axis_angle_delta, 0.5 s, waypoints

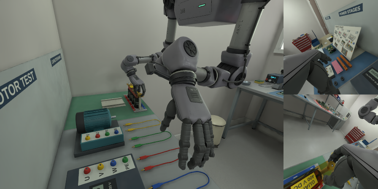R 216 -287 134, -1 0 -100, -51 86 0, 42, tips 15 20 124, 23 75 125, 5 79 126, -11 40 66, -27 38 60. L 356 349 275, 20 0 -98, -9 -100 -1, 96, tips 15 12 123, 26 -105 124, 5 -106 125, -16 -106 122, -40 -102 103. Base. Camera 516 550 499, -33 -86 -39, -94 35 2

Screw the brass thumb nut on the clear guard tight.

right position: 0.1 0.4 0.1; rotation: -0.17 -0.55 -0.82 0.9; gripper: 3.6; thumb: 0.0 0.4 0.0; index: 0.0 0.1 0.0; middle: 0.0 -0.7 -0.1; ring: 0.0 0.0 0.0; little: 0.0 0.0 0.0
left position: 0.0 -0.1 0.0; rotation: -0.99 -0.07 -0.14 0.1
